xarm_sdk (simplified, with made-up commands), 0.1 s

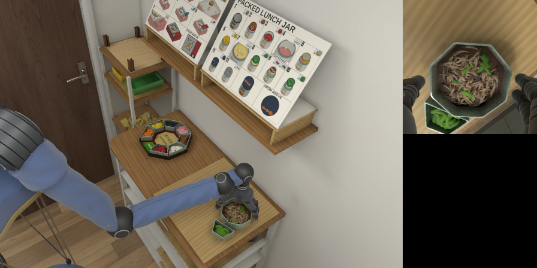R 613 -734 68, 0 0 -100, 28 -96 0, 152, tips 0 -88 176, 15 87 178, -15 87 178. Base. Camera -258 -966 1369, 65 32 -69, 48 -88 4
arm.set_servo_cartesian([613.0, -733.9, 67.9, 179.8, 0.0, 16.5])
arm.set_gripper_position(850)
arm.move_thumb(0.0, -88.4, 176.2)
arm.move_index(15.2, 86.7, 178.0)
arm.move_middle(-15.2, 86.8, 178.2)
base.move(0.0, 0.0, 0.0)

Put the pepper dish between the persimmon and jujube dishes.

arm.set_servo_cartesian([612.9, -734.0, 64.0, 179.7, -0.1, 16.5])
arm.set_gripper_position(849)
arm.move_thumb(0.0, -88.3, 176.3)
arm.move_index(15.2, 86.1, 177.7)
arm.move_middle(-15.2, 86.6, 178.3)
base.move(0.1, 0.0, 0.0)
